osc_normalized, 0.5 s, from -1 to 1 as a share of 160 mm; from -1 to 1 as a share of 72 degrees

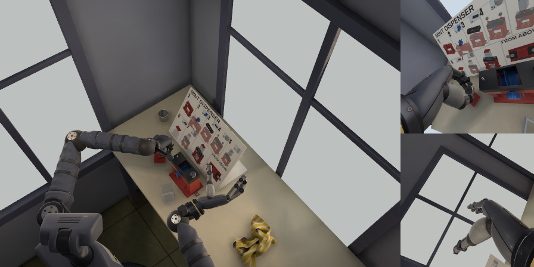R 544 -203 553, 89 39 23, 40 -92 0, 96, tips 15 -12 123, 21 106 124, 4 106 125, -13 107 122, -28 104 102. L 599 175 174, 1 0 -100, -97 -25 -1, 18, tips 15 -30 124, 24 -63 125, 6 -62 125, -10 -43 55, -22 -42 50. Base. Camera 68 -523 1686, 40 36 -84, 67 -74 0

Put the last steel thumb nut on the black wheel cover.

[0.000, 0.000, 0.000, 0.000, 0.000, 0.000, -1.00, 0.000, 0.000, 0.000, 0.000, 0.000, 0.000, 0.000, 0.000, 0.000, 0.000, 0.000, 0.000, 0.000, 0.000, 0.000, 0.119, -0.234, 0.117, -0.002, 0.003, 0.233, 0.94, 0.000, 0.000, 0.000, 0.000, 0.000, 0.000, 0.000, 0.000, 0.000, 0.000, 0.000, 0.000, 0.000, 0.000, 0.000, 0.000, 0.000, 0.000]
